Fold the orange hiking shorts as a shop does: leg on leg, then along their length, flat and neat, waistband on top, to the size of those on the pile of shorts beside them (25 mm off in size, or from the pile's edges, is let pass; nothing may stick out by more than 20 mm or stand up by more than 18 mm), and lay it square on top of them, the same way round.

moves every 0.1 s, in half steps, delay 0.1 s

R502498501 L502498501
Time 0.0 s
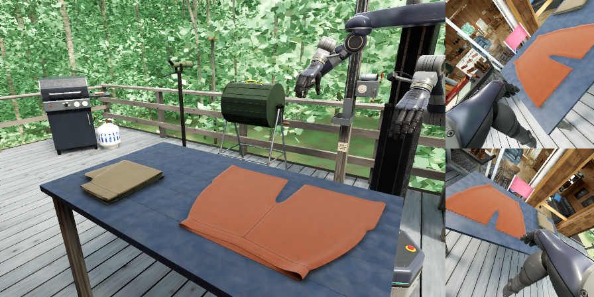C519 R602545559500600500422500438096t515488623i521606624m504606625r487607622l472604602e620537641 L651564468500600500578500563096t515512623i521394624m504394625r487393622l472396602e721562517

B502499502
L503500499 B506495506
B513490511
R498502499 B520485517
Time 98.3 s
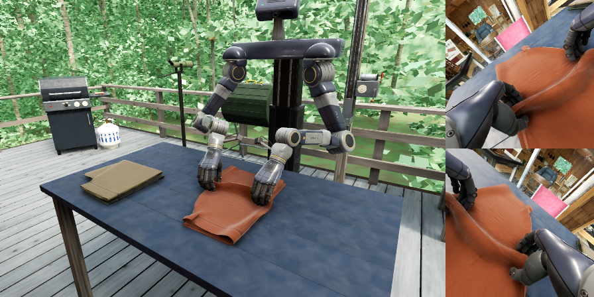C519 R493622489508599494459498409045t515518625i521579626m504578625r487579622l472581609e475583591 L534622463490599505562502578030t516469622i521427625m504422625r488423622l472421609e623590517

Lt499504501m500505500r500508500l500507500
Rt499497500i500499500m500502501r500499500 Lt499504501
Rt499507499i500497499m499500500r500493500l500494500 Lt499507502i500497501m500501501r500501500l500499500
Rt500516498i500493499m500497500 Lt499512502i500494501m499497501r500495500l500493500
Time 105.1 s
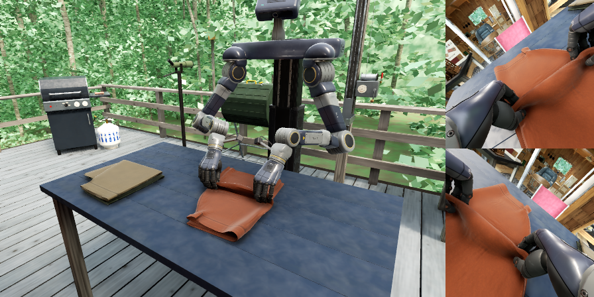C519 R493622489508599494459497409004t517542622i522561625m504561625r488559623l472558610e475583591 L534622463490599505562503578002t515459622i516442625m504443624r488446620l473446610e623590517

Lt504470484i503521491m501511496l500502500
Lt504469484r500502500
Li501522491
Lm500511495
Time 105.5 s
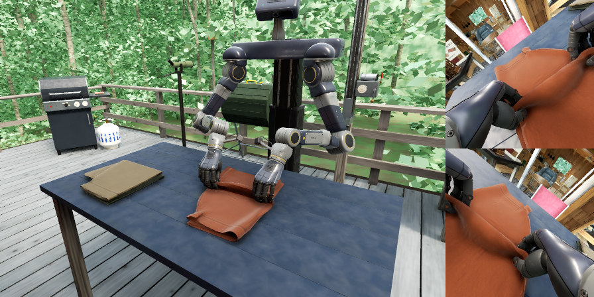C519 R493622489508599494459497409004t517542622i522561625m504561624r487558622l472558610e475583591 L534621463490599505562503578001t518460623i525444625m505443625r488447620l472447610e623590517

Lr500502499
Lt503468483m500512495r500503499l500501500
R499502504 L503502502i498522490
R499492504e502486501 L503492502e500486500
R498476503e502470501 L504476501e500470500
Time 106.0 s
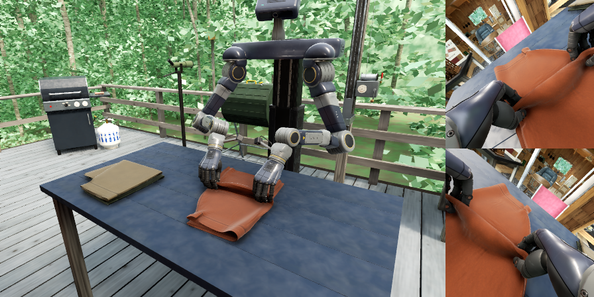C519 R494622489508599494459498409004t517542622i522561625m504561624r487558622l472558610e475583591 L534621463490599505562502578001t516460623i521443626m503444625r488448620l472448610e623590517

R499460502e500460500 L504460501e500460500
R501450503e497456498 L503450502t505467483e499456494
R499450504e497456498 L503450499e499456494
R499454502t503529485e498458499 L503454499l500501500e499458494
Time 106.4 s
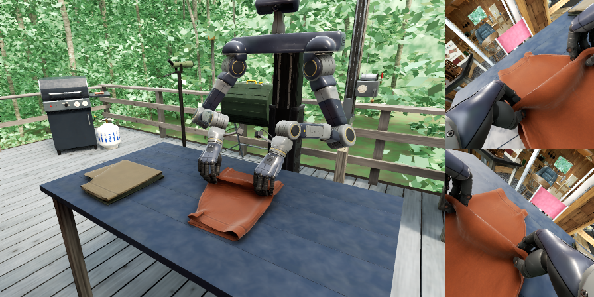C519 R494614489509599494459498409003t517542622i522561625m504560624r487557622l472558610e475575591 L534613463490599505562502578001t515460623i519443626m503444625r488449620l472449610e623582517

R499460502e500460500 L502460501t505467482i500523490m501512494e499460497
R499462502i498480492r500498500e500460500 L502462501i500524490e498460499
R501458503i498479492m501490496l500499500e498458499 L502458501e499460497
R501456503i497479492e498458499 L502456501m502513494l500501500e499460497
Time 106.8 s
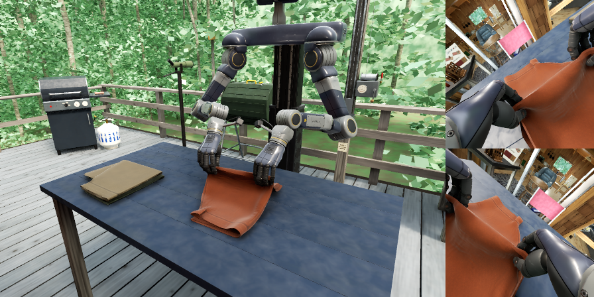C519 R493605489508599494459498409003t517542622i523561625m504560625r487557622l472558610e475566591 L534604463491599505562502578001t516460623i523444626m503444626r488449620l472450610e623573516

R501460503t502529484r500498499e500460500 L501460503t504466481e499460497
R501462503t502530484m501490496r500498499l501499500e500460500 L501462503e501460498
R499460502i499478491e500460500 L502460501e501460498
R499460502e500460500 L503460502e498460499
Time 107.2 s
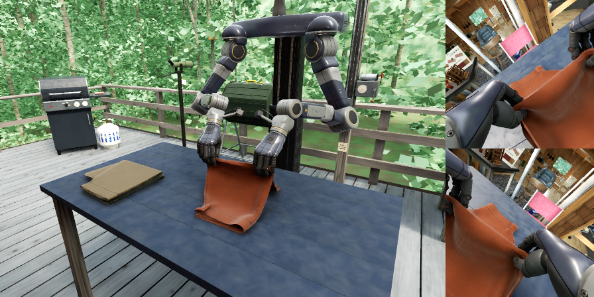C519 R493596489509599494459498409003t517542622i520561626m504559625r487555622l472557610e475557591 L534595463490599505562502578001t517460623i523444626m504444626r488449620l472450610e623564516

R501466503i501477491m500490496e500460500 L503464502i496523489e500460500
R501474503e502464501 L502474501e501464503
R501486503e502480501 L502488501e499480502
Rt501530483r500498500l500499500
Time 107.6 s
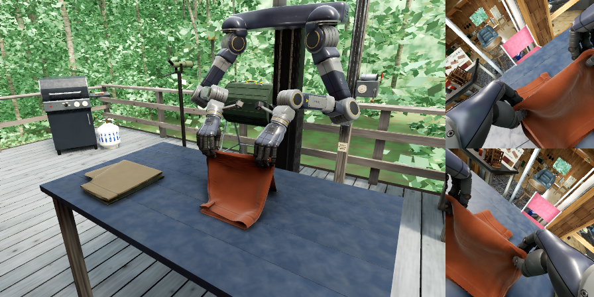C519 R493588489508599494459498409003t519543622i523561626m504559625r487555622l473556610e475549591 L534588463491599505562502579001t517460623i523444626m504444626r488449620l472450610e623555517

Rm501490495
hold
hold
R501490503 L502490504
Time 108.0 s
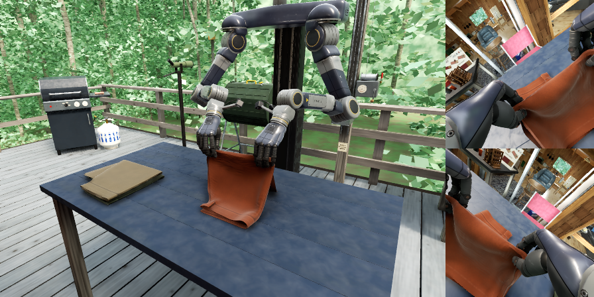C519 R493588489508599494459498409002t520542622i524561626m505559625r487554622l473555610e476548591 L534588463491599505562502579001t517460623i522444626m504444626r488449620l472450610e623555517

R501482503497500501500 L502482504499500502500
R501478503 L502476501
R501476503499500502500 L502474501497500501500
R499472502499500502500 L502472501
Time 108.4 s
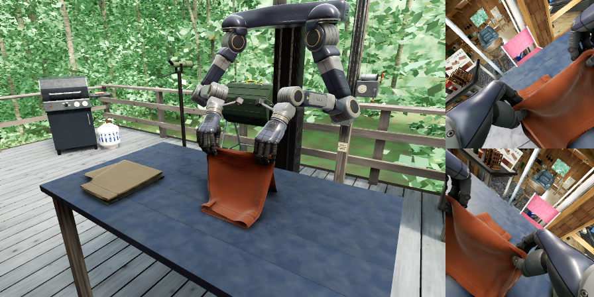C519 R493585489508599493459497409002t520542623i524561626m505559625r487554622l473555610e475548591 L534585463490599505562503578001t517460623i522444626m504444626r488449620l472450610e623555517

R499468502496500502500 L502470501496500502500
R501464503 L501466503
R499464502496500502500 L502464501496500502500
R499462502496500502500e486488493 L500462500
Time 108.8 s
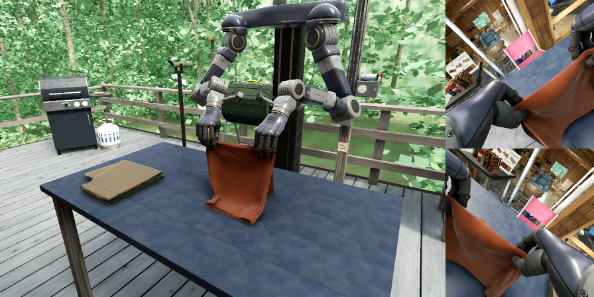C519 R493579489507599491459495409002t520542622i524561626m505559625r487554622l473555610e474547590 L534578463489599502562505578001t517460623i522444626m504444626r488449620l472450610e623554515

R499460502496500502500 L500462500496500502500
R497460501496500502500 L498460499
R498460499496500502500 L498460499496500502500e502486472
R498460499496500502500 L498458499495500504500
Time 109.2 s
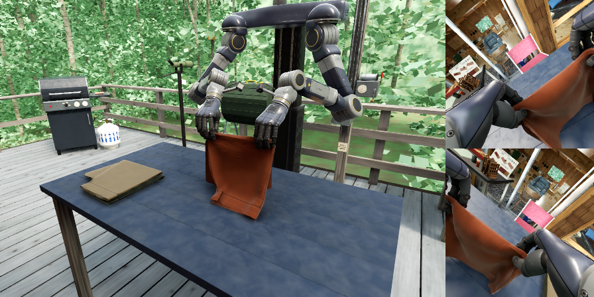C519 R492570488505599488459491409002t520543622i524561626m505559625r487554622l473555610e472545589 L534570462487599500562508578001t517460623i522444626m504444626r488449620l472450610e623553511

R498460499495500504500 L499460497495500504500
R497460498495500504500 L497462498495502504500
R493462496495500504500 L496462495495500504500
R493464493494500506500 L496464492494500506500
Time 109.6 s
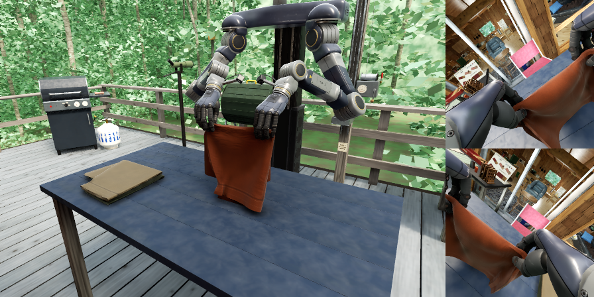C519 R492562487503599485459488410002t520543622i524561626m505559625r487554622l473555610e470543586 L533562461484599496562513577001t517460623i522444626m504444626r488449620l472450610e623550507

R493468493494500506500e485484487 L494466491494500506500
R491470492495500504500 L492470490495500504500
R491472492495500504500 L491472492493500503500
R493474493495500504500 L494474491
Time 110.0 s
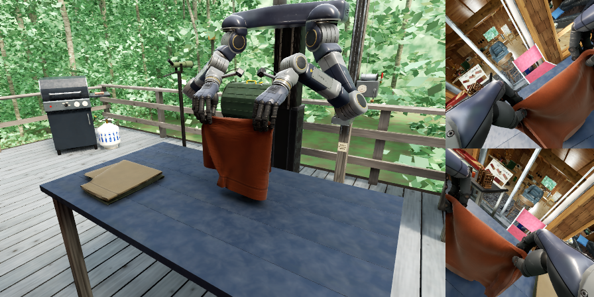C519 R490555485500598481460482410002t520543622i524561626m505559625r487554622l473555610e467540583 L531555459481598492561518577001t517460623i522444626m504444626r488449620l472450610e623548503

R493476493496500502500 L494478494496500502500
R494480494496500502500 L494480494496500502500
R495484497 L496484495498500503500
hold
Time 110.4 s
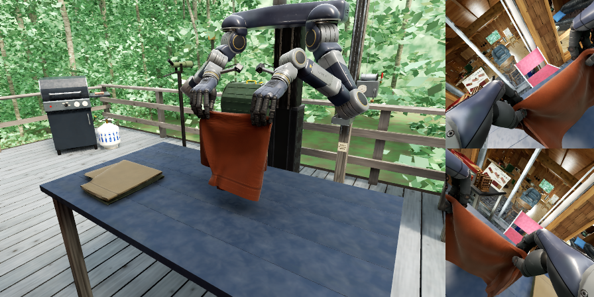C519 R488550482498597478460479411002t520543622i524561626m505559625r487554622l473555610e466538581 L529550456480597489561522576001t517460623i522444626m504444626r488449620l472450610e621546499

L502496501
R501498503
hold
hold
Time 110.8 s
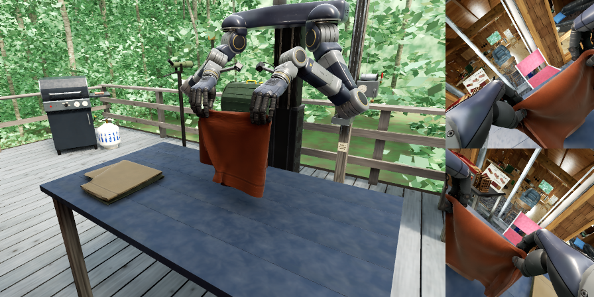C519 R488549482497597478460478411002t520543622i524561626m505559625r487554622l473555610e466537581 L529549456479597489561522576001t517460623i522444626m504444626r488449620l472450610e621546499

hold
hold
hold
hold
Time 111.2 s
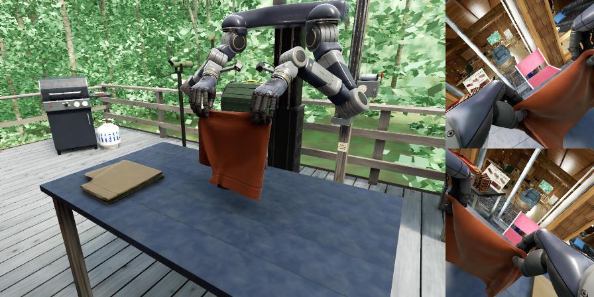C519 R488549482497597478460478411002t520543622i524561626m505559625r487554622l473555610e466537581 L529549456479597489561522576001t517460623i522444626m504444626r488449620l472450610e621546499

hold
hold
hold
hold
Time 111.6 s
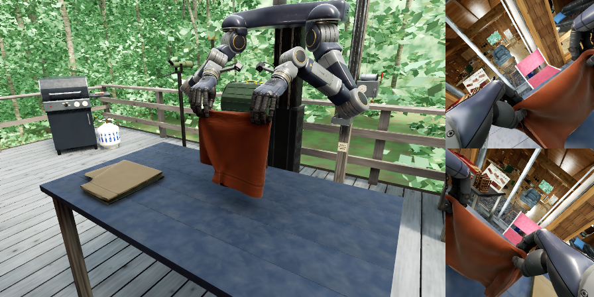C519 R488549482497597478460478411002t520543622i524561626m505559625r487554622l473555610e466537581 L529549456479597489561522576001t517460623i522444626m504444626r488449620l472450610e621546499

hold
hold
hold
hold
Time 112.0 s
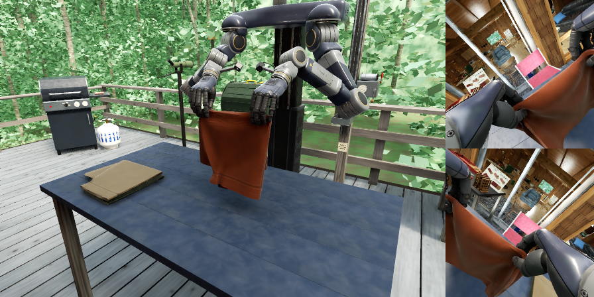C519 R488549482497597478460478411002t520543622i524561626m505559625r487554622l473555610e466537581 L529549456479597489561522576001t517460623i522444626m504444626r488449620l472450610e621546499

hold
hold
hold
hold
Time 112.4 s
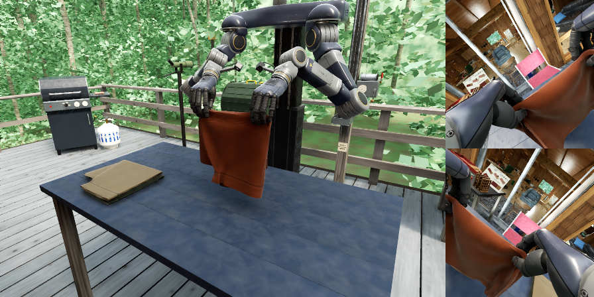C519 R488549482497597478460478411002t520543622i524561626m505559625r487554622l473555610e466537581 L529549456479597489561522576001t517460623i522444626m504444626r488449620l472450610e621546499

hold
hold
hold
hold
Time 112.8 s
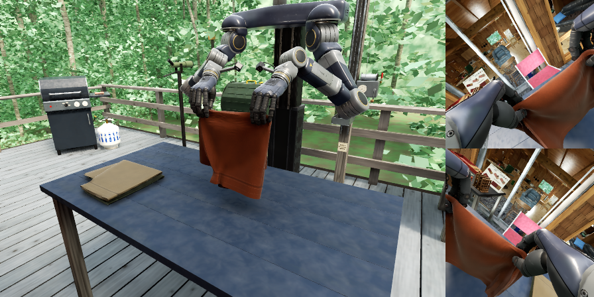C519 R488549482497597478460478411002t520543622i524561626m505559625r487554622l473555610e466537581 L529549456479597489561522576001t517460623i522444626m504444626r488449620l472450610e621546499

hold
hold
hold
hold
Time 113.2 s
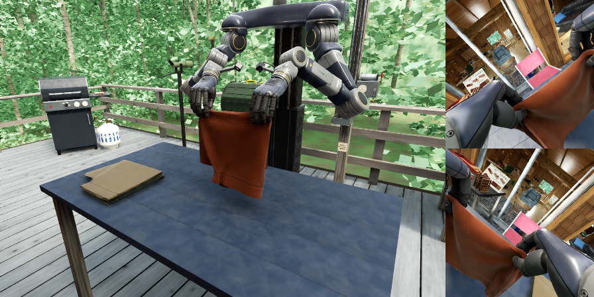C519 R488549482497597478460478411002t520543622i524561626m505559625r487554622l473555610e466537581 L529549456479597489561522576001t517460623i522444626m504444626r488449620l472450610e621546499

hold
hold
hold
hold
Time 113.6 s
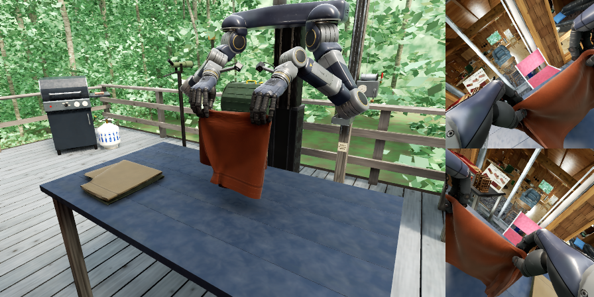C519 R488549482497597478460478411002t520543622i524561626m505559625r487554622l473555610e466537581 L529549456479597489561522576001t517460623i522444626m504444626r488449620l472450610e621546499

hold
hold
hold
hold
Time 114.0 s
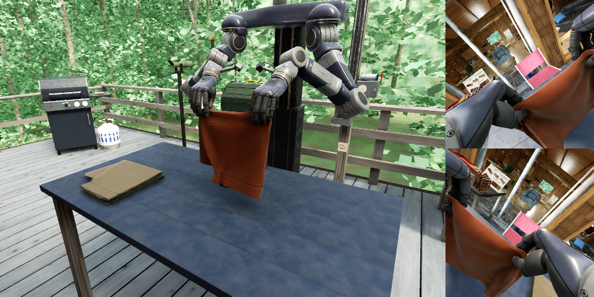C519 R488549482497597478460478411002t520543622i524561626m505559625r487554622l473555610e466537581 L529549456479597489561522576001t517460623i522444626m504444626r488449620l472450610e621546499

hold
hold
hold
hold
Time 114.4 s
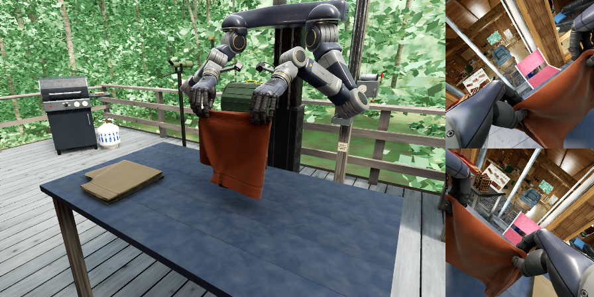C519 R488549482497597478460478411002t520543622i524561626m505559625r487554622l473555610e466537581 L529549456479597489561522576001t517460623i522444626m504444626r488449620l472450610e621546499

hold
hold
hold
hold
hold
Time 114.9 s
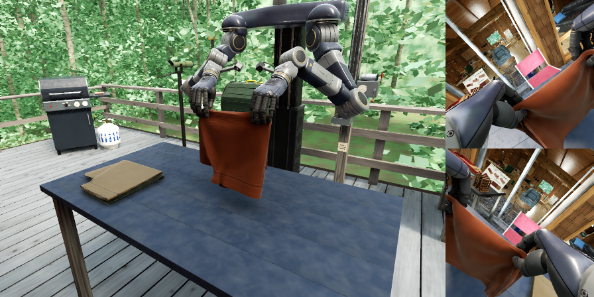C519 R488549482497597478460478411002t520543622i524561626m505559625r487554622l473555610e466537581 L529549456479597489561522576001t517460623i522444626m504444626r488449620l472450610e621546499

hold
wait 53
B501498500
B503491498
B507480496
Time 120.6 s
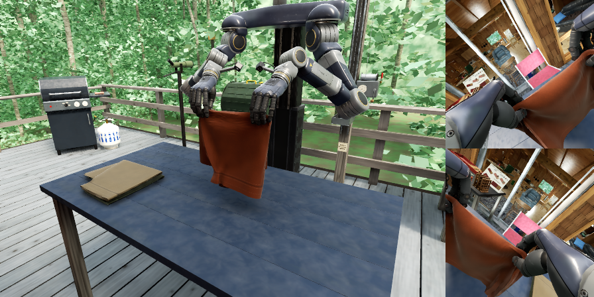C519 R488549482497597478460478411002t520543622i524561626m505559625r487554622l473555610e465537581 L529549456478597489561522576001t517460623i522444626m504444626r488449620l472450610e621546499

L494498506498500499500 B512469495
B515459494
B518451492
B520446490
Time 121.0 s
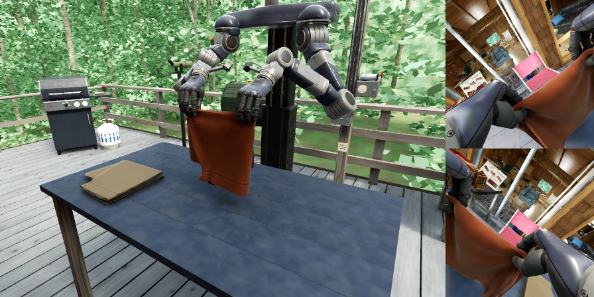C519 R474549487497597478459478411002t520543622i524561626m505559625r487554622l473555610e452537587 L515549460478597489562523575001t517460623i522444626m504444626r488449620l472450610e606546501

B521442490
B522440490
B522441490
B521443490
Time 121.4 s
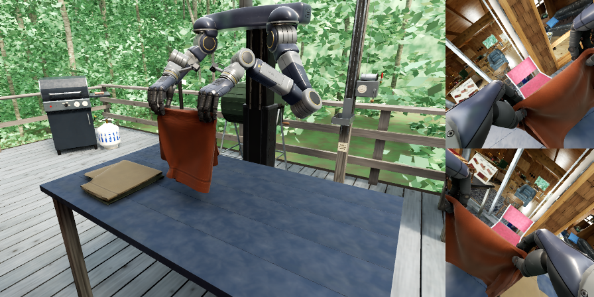C519 R444549497496597478456478413002t520543622i524561626m505559625r487554622l473555610e426537597 L484549469478597489564522573001t517460623i522444626m504444626r488449620l472450610e578546508

B519447491
B517454492
B514462493
Lm501513494 B510471495
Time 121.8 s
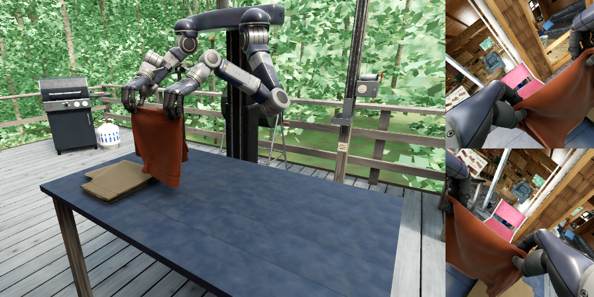C519 R416549508496597478454478414002t520543622i524561626m505559625r487554622l473555610e402537608 L455549479478597490566522571001t517460623i522444626m504444626r488449620l472450610e551546515

B507482497
B503492499
hold
hold
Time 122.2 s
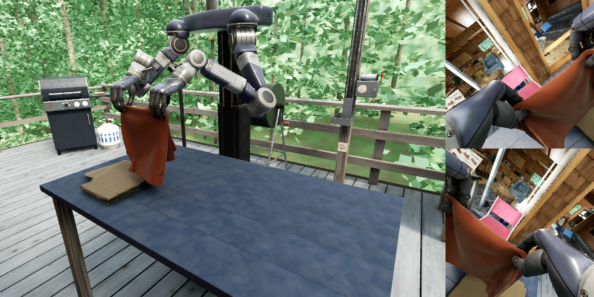C519 R406549512496597478453478415002t520543622i524561626m505559625r487554622l473555610e393537612 L445549483478597490567522571001t517460623i522444626m503444626r488449620l472450610e542546518

hold
hold
hold
hold
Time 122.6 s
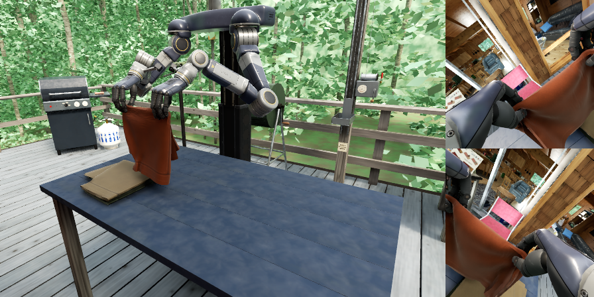C519 R408549512495597478453478414002t520543622i524561626m505559625r487554622l473555610e393537612 L447549482478597490567523571001t517460623i522444626m503444626r488449620l472450610e542546518

R501498503
hold
hold
hold
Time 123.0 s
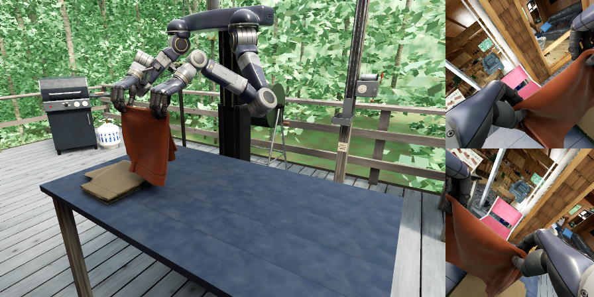C519 R407549512496597478453478415002t520543622i524561626m505559625r487554622l473555610e393537612 L446549482478597490567522571001t517460623i522444626m503444626r488449620l472450610e542546518

L501498503
hold
hold
hold
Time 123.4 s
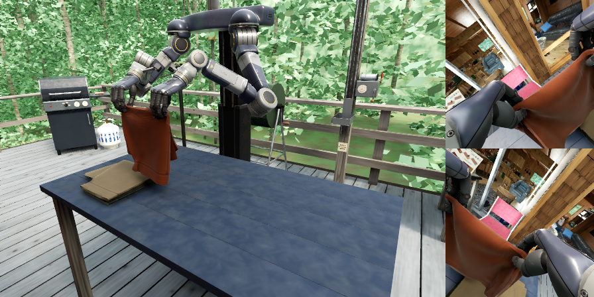C519 R407549512496597478453478414002t520543622i524561626m505559625r487554622l473555610e393537612 L446549482478597490567522571001t517460623i522444626m503444626r488449620l472450610e542546518

hold
hold
hold
hold
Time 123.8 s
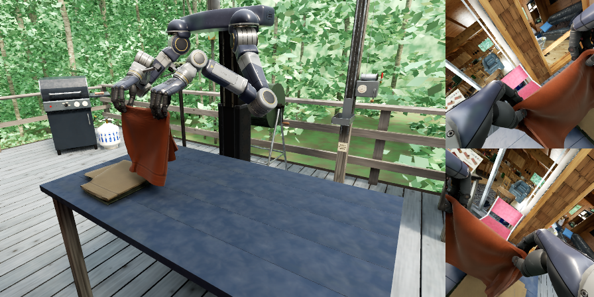C519 R407549512496597478453478415002t520543622i524561626m505559625r487554622l473555610e393537612 L446549482478597490567522571001t517460623i522444626m503444626r488449620l472450610e542546518

hold
hold
hold
hold
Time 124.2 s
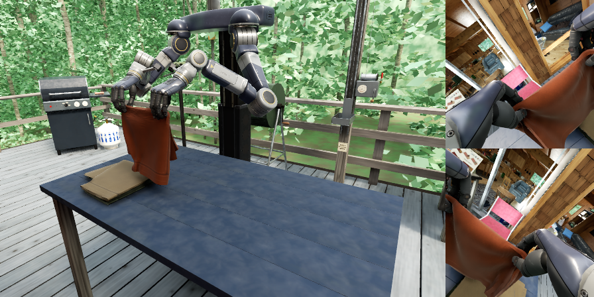C519 R407549512496597478453478415002t520543622i524561626m505559625r487554622l473555610e393537612 L446549482478597490567522571001t517460623i522444626m503444626r488449620l472450610e542546518

hold
hold
hold
hold
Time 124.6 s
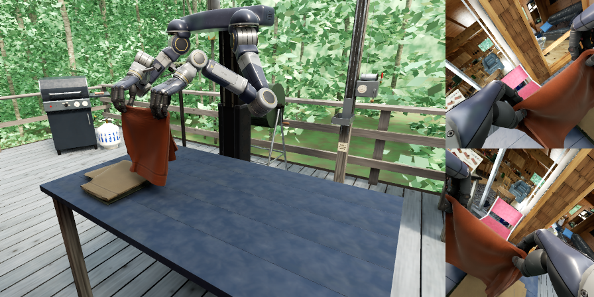C519 R407549512496597478453478415002t520543622i524561626m505559625r487554622l473555610e393537612 L446549482478597490567522571001t517460623i522444626m503444626r488449620l472450610e542546518

hold
hold
hold
hold
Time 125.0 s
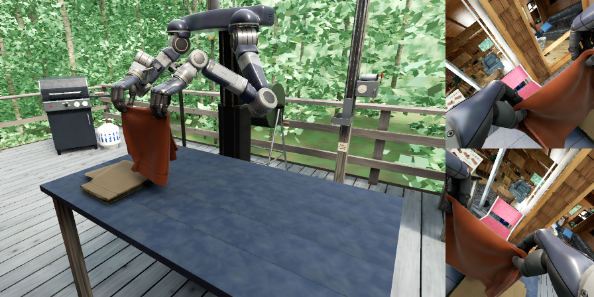C519 R407549512496597478453478415002t520543622i524561626m505559625r487554622l473555610e393537612 L446549482478597490567522571001t517460623i522444626m503444626r488449620l472450610e542546518

hold
hold
hold
hold
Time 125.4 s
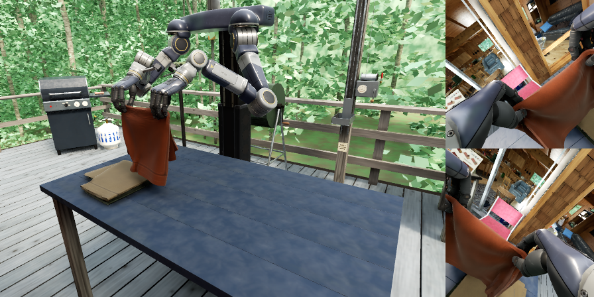C519 R407549512496597478453478415002t520543622i524561626m505559625r487554622l473555610e393537612 L446549482478597490567522571001t517460623i522444626m503444626r488449620l472450610e542546518

hold
hold
R496498502 L498498503
R493498503 L493498503
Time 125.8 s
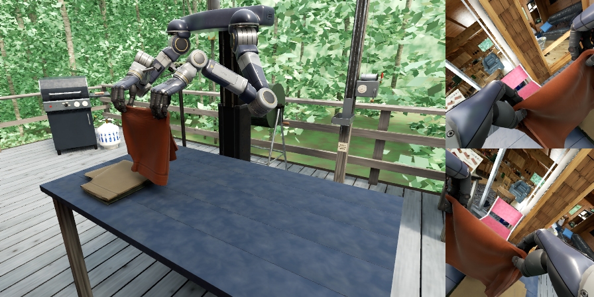C519 R407549512496597478453478415002t520543622i524561626m505559625r487554622l473555610e393537612 L446549482478597490567522571001t517460623i522444626m503444626r488449620l472450610e542546518

R489496502 L490496501
R484496502499500502500 L487496501497500501500
R480498501 L482496502496498502500
R477498502496498502500 L479498503
